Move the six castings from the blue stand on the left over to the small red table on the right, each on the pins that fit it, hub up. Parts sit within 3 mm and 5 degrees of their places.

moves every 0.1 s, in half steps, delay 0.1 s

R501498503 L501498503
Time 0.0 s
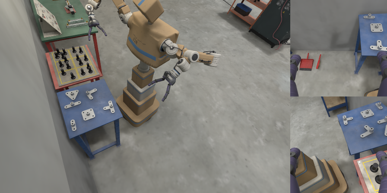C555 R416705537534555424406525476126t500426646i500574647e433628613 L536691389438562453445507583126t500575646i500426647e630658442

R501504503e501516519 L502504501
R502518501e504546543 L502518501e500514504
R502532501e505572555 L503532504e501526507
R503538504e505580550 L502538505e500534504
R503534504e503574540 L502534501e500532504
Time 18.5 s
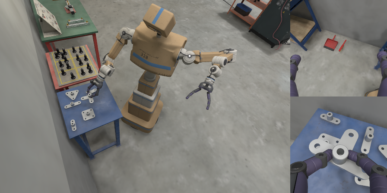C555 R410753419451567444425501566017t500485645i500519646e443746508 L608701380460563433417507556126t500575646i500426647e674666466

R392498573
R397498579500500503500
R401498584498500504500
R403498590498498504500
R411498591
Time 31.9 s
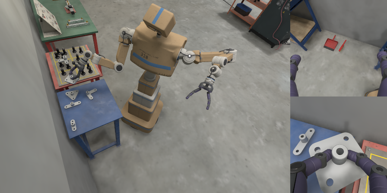C555 R367753464441562448434500575017t500484645i500518646e461748498 L608701380460562433417507556126t500575646i500426647e674666466

R437498609500538500500e455522565
R436498612500538500500e454514564
R439496609500536500500e454506561
R438496610501538502500e454500561
R440496606501538502500e453496556
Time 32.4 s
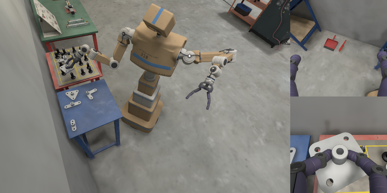C555 R349753494427562471463500593017t500484645i500518646e448751513 L608701380460563433417507556126t500575646i500426647e674666466

R438496608500536500500e450490556
R438496610500538500500e449484555
R439496609503538500500e450478549
R438496608503536500500e447470543
R438496608500536500500e447464536
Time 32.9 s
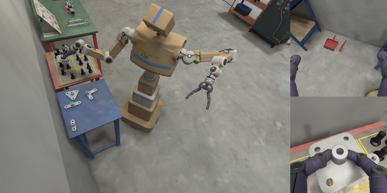C555 R331753524422562498497499600017t500484645i500518646e434746526 L608701380460562433417507556126t500575646i500426647e674666466

R438496608500538500500e446456532
R440496606500538500500e443448528
R441500605501536502500
R450514590501530502500
R460526571500524500500
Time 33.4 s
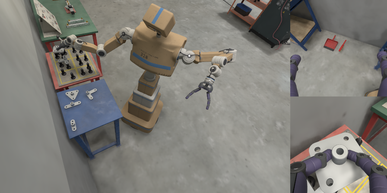C555 R312754553425562525531500595017t500484645i500518646e419731533 L608701380460562433417507556126t500575646i500426647e674666466

R479534541500516500500
R494532515
R501520502
hold
hold
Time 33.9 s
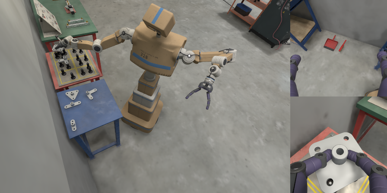C555 R308762561428562532540500592017t500484645i500518646e416726534 L608701380460563433417507555126t500575646i500426647e674666466

hold
hold
hold
R506494498
hold
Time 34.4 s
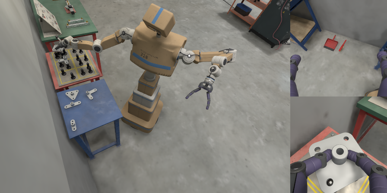C555 R308762560428562531540499592017t500484645i500518646e416726534 L608701380461563433417507555126t500575646i500426647e674666466

hold
hold
R504496502
R503500503
R501502502
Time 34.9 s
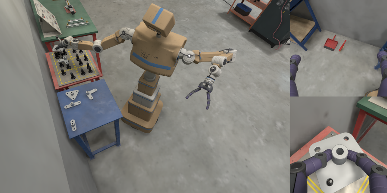C555 R308763561428562531540499592017t500484645i500518646e416727534 L608701380461563433417507555126t500575646i500426647e674666466

R501504502
R503504500
R503504500
R503506500
R503506500
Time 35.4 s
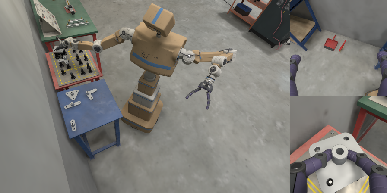C555 R308766561428562531540499592017t500484645i500518646e416726534 L608701380461563433417507555126t500575646i500426647e674666466

R504504499
R504506499
R503506500
R503506500
R506504501
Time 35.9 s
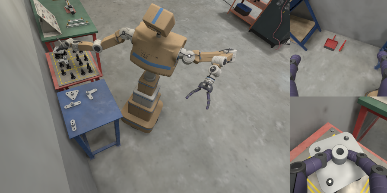C555 R308769561428562532540499592017t500484645i500518646e416726534 L608701380461563433417507555126t500575646i500426647e674666466

R506506501
R503504500
R504502499502500499500
hold
hold
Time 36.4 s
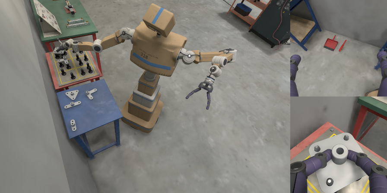C555 R308769561428562532540499592017t500484645i500518646e416726534 L608701380461563433417507555126t500575646i500426647e674666466

Rt500519492i500469485
R503500500t500507498i500489497
Rt500499500i500501500
R504494499t500497500i500503500
R504474499t500495500i500504500
R503452495500496500500t500483500i500514500
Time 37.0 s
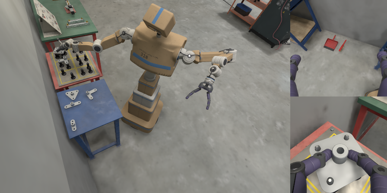C555 R308767560428562532540499592025t500481645i500522647e416727534 L608701380461563433417507555126t500575646i500426647e674666466

R510448471499480498500t500486500i500514499
R517456445497464497500t500490500i500509500
R523472427499454498500e532542492
R525488417499448498500
R530496411499444496500
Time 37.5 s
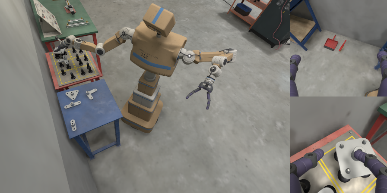C555 R312759544423564507508499600051t500466646i500534647e423735531 L608701380461563433417507555126t500575646i500426647e674665466

R534498405499442496500
R538498401499442498500
R543498400500444497500
R550498394499444496500
R556496395499444496500
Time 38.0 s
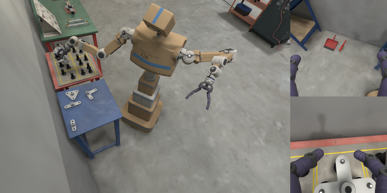C555 R324759516432566468457499590051t500466646i500534647e427737518 L608701380461563433417507555126t500575646i500426647e674665466

R562496395500444497500
R567498399500446497500
R574498398499446496500
R578496403501446494500
R580496408502448496500
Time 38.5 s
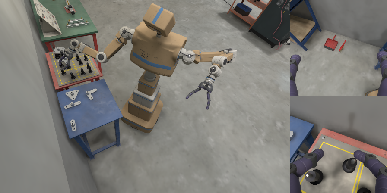C555 R344759488457569441419499558051t500466646i500534647e430732502 L608701380461563433417507555126t500575646i500426647e674665466

R585496412500450497500
R591498415500450497500
R593498418503448497500
R596500424503448497500
R598504430503450497500e528480459
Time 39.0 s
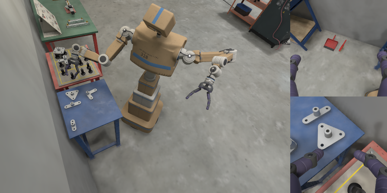C555 R370759465489571430401499515051t500466646i500534647e438727488 L608701380461563433417507555126t500575646i500426647e674665466

R585510443502458499500e531494469
R571514455500464497500e538520487
R564518461500466497500e542542504
R565532462502466499500e540544511
R562550465502468499500e533530506
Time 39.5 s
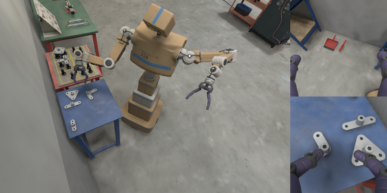C555 R391765452514572432402500480051t500466646i500534647e449733485 L608701380460563433417507555126t500575646i500426647e674666466

R543554477500478500500
R522548489500488500500
R507528499
hold
R500500503
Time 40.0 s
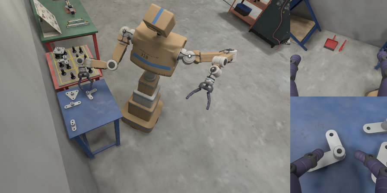C555 R398775449521573435405500469051t500466646i500534647e453736487 L608701380460563433417507555126t500575646i500426647e674666466

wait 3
R498498504
R495498504
hold
hold
R500498503
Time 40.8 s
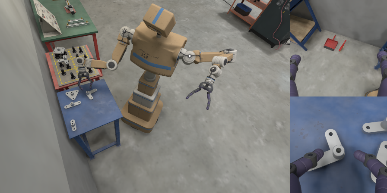C555 R397775449521573435405500469051t500466646i500534647e452736487 L608701380460563433417507555126t500575646i500426647e674666466

hold
R501504502t500504500i500495500
R502516496
R502528490t500504500i500495500
R504534489t500504500i500495500
R504534489t500504500i500495500
R504530492497500500500t500504500i500495500
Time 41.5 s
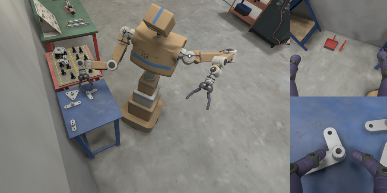C555 R398782446522573435405500469039t500472646i500528647e453738488 L608701380460563433417507555126t500575646i500426647e674666466

R502520496t500504500i500495500
Rt500504500i500495500
R501500502t500504500i500495500
Rt500504500i500495500
Rt500504500i500495500
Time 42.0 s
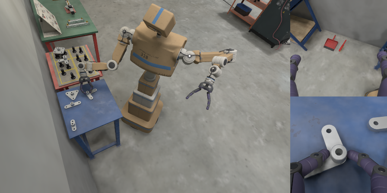C555 R399786445522572434405500469026t500478646i500521647e453738489 L608701380460563433417507555126t500575646i500426647e674666466

Rt500504501i500499500
Rt500504500
Rt500507497i500487495
Rt500517492i500470486
Rt500526486i500459476
hold
Rt500527486i500461477
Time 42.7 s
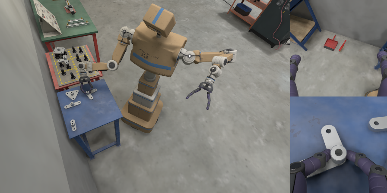C555 R399786445522572434405500469017t500483645i500517646e453738489 L608701380460563433417507555126t500575646i500426647e674666466

hold
R500488503
R500464503
R497438503
R491414502500502500500
R480400501500508500500
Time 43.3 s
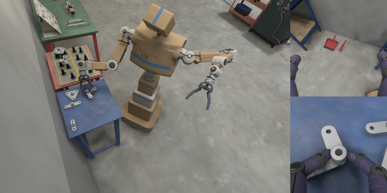C555 R398777445521572434405500470017t500483645i500517646e453735486 L608701380460563433417507555126t500575646i500426647e674666466

R456400500500518500500
R430410503499528498500
R411434508499538498500
R405458516499544498500
R409476525499546498500
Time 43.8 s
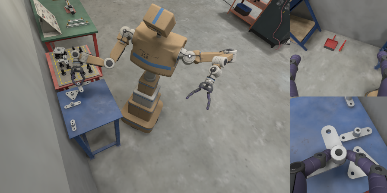C555 R381755445504572431400500494017t500483645i500517646e443729486 L608701380460563433417507556126t500575646i500426647e674666466

R420490535498546501500
R433496545500546503500
R447496552498546501500
R461498553498544501500
R471498550500538500500
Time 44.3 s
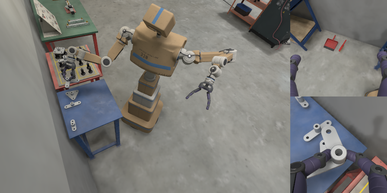C555 R361753456475572435407501536017t500483645i500517646e440732492 L608701380460563433417507555126t500575646i500426647e674666466

R482498541500528500500
R488498530500520500500
R497498515500510500500
hold
R501496502
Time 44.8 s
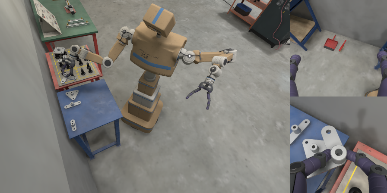C555 R357753463463572441416501554017t500483645i500517646e441736494 L608701380460563433417507555126t500575646i500426647e674666466

hold
B501501500
B505506498
B511513495
B516520492
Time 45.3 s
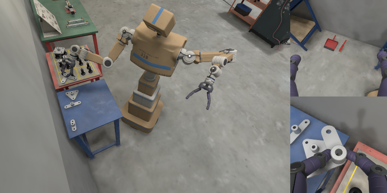C555 R357753463463572441416501554017t500483645i500517646e443736492 L608701378460562433417508556126t500575646i500426647e675666461

B523527490
B529533487
B533538485
B537543484
B540547482
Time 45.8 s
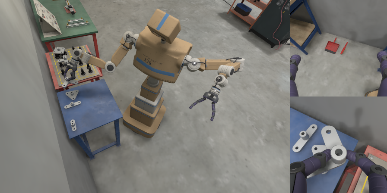C555 R364753450460572443418500558017t500483645i500517646e452736474 L611701354457563435420507560126t500575646i500426647e682666432

B543550480
B544551480
B545552480
B544551481
B543550481
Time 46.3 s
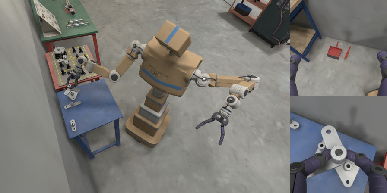C555 R375753430456572446423500564017t500483645i500517646e464736447 L614701316452563438425507565126t500575646i500426647e691666388

B539546482
B536542484
B532537486
B527531488
B521525491
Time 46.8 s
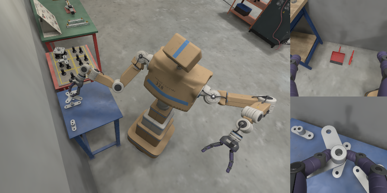C555 R382753413452572449427500568017t500483645i500517646e472736426 L614701284449563441429507570126t500575646i500426647e695666354

B515518493
B509510496
hold
hold
hold
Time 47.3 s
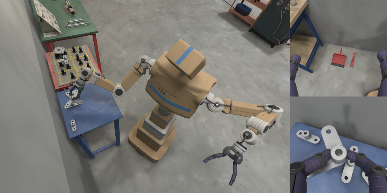C555 R384753408452572450428500570017t500483645i500517646e473736421 L614701275448563442430507571126t500575646i500426647e696665346

hold
hold
hold
hold
hold
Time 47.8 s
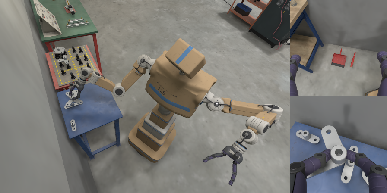C555 R384753408452572450428500570017t500483645i500517646e473736421 L614701275448563442430507571126t500575646i500426647e695666346

R496496512500508500500
R488496524500518500500
R481498539500528500500
R475498550499536502500
R472498560499542502500
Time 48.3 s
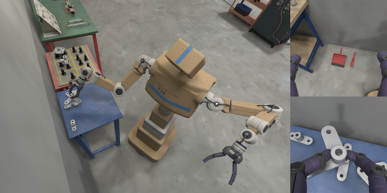C555 R380753414444572459441500580017t500483645i500517646e473739426 L614701275448563442430507571126t500575646i500426647e695666346

R470496569500546500500
R471496574500550500500
R473496578499550502500
R477496582499550502500
R481498580500548500500
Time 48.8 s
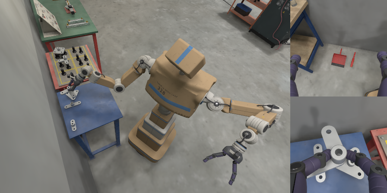C555 R371753434431571487482501598017t500483645i500517646e470742441 L613701275448563442430507571126t500575646i500426647e695666346

R487498582500550500500
R492496586500550500500
R499496587502548501500
R504496588502548501500
R509496587500550500500
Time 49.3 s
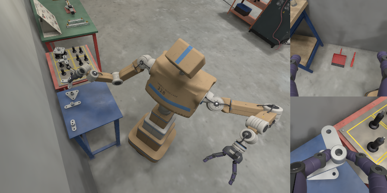C555 R368753458432571519528500596017t500483645i500517646e464738457 L613701275448562442430507571126t500575646i500426647e695666346

R516496585500550500500
R522496584500550500500
R526496583500550500500
R533496580500550500500e480460538
R537494579500550500500e485462544
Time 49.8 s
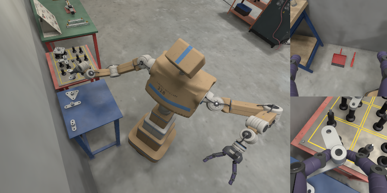C555 R373753482448571548569501573017t500483645i500517646e458728468 L613701275448563442430507571126t500575646i500426647e695666346

R542496575498550499500e489464542
R545496572498548499500e489464532
R547498569501548498500e491470524
R548502562500548500500e491476514
R544510554500544500500e494488501
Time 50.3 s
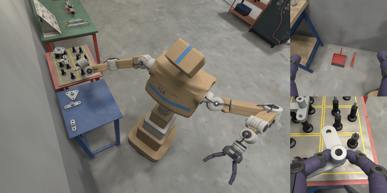C555 R385754503475570567594501534017t500483645i500517646e456720476 L613701275448563442430507571126t500575646i500426647e695666346

R538520546500538500500
R526532529500524500500
R514534511500512500500
R506520502
hold
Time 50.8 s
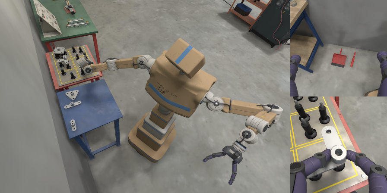C555 R392762511493571571600501509017t500483645i500517646e456722472 L613701275448563442430507571126t500575646i500426647e695666346

R503496500
hold
hold
R502500501
R502504501502500501500
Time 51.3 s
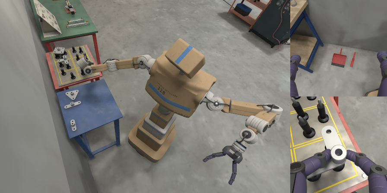C555 R392762511492570571600501510017t500483645i500517646e456723472 L613701275448563442430507571126t500575646i500426647e695666346

R503504500
R503504500
R502506501
R503508500
R503508500
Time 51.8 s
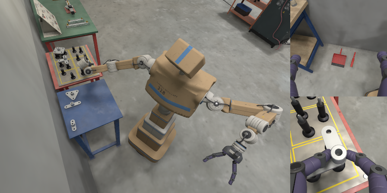C555 R392765511492570571600501510017t500483645i500517646e456724471 L613701275448563442430507571126t500575646i500426647e695666346

R502506501
R502506501
R500508503
R502510504
R502496501t500526486i500461478
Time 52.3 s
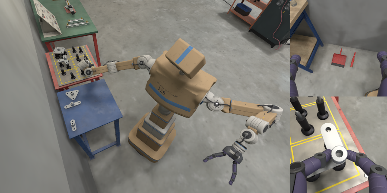C555 R392767511492570571600501510017t500484645i500517646e456725469 L614701275448563442430507571126t500575646i500426647e695666346

R500494503
hold
hold
hold
hold
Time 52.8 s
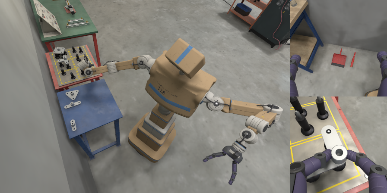C555 R392767511492570571600501510017t500483645i500517646e456725469 L613701275448563442430507571126t500575646i500426647e695666346

R502490501
R502486501
R503482500
R503480500
R502480501
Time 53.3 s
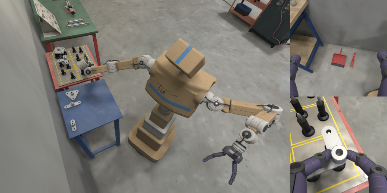C555 R392764511492570571600501510017t500483645i500517646e456724471 L613701275448563442430507571126t500575646i500426647e695666346

R502480501
R504484501
R504488501
hold
hold
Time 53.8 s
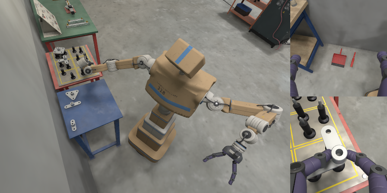C555 R392762511492570571600501510017t500483645i500517646e455722472 L613701275448563442430507571126t500575646i500426647e695666346

hold
hold
hold
R504494498
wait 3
R504498501501502498500
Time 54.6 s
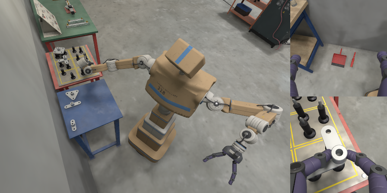C555 R392761511492570571600501510017t500483645i500517646e455722472 L613701275448563442430507571126t500575646i500426647e695666346

R502502501500502497500
R500506500498502496500
R503508500
R503506500
R503506500
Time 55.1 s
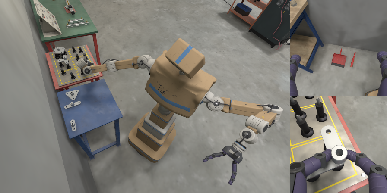C555 R392764511495570571600498508017t500483645i500517646e455722470 L613701275448563442430507571126t500575646i500426647e695666346

R503506500
R502506501
R503506500
R503508500
R504508501
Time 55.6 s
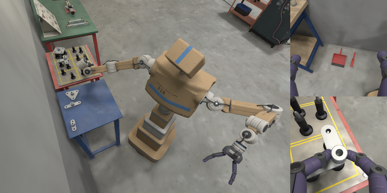C555 R392766511495570571600498508017t500483645i500517646e455723468 L613701275448563442430507571126t500575646i500426647e695666346

R504506501
R503506500
R503506500
R503504500
R503502500
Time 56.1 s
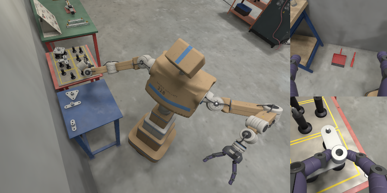C555 R392769511495570571600499508017t500483645i500517646e455724467 L613701275448563442430507571126t500575646i500426647e695666346

hold
R503496500
hold
hold
hold
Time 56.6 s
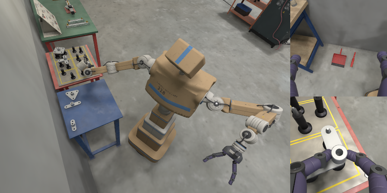C555 R392769511495570571600498508017t500483645i500517646e455724467 L613701275448563442430507571126t500575646i500426647e695666346

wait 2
Rt500519491i500471486
Rt500506498i500491497
R503494500t500499500i500501500
R503490500t500497500i500503500
R503470500t500495500i500506500
R499452494500496500500t500484500i500516499
R487450472500482500500t500486501i500514500
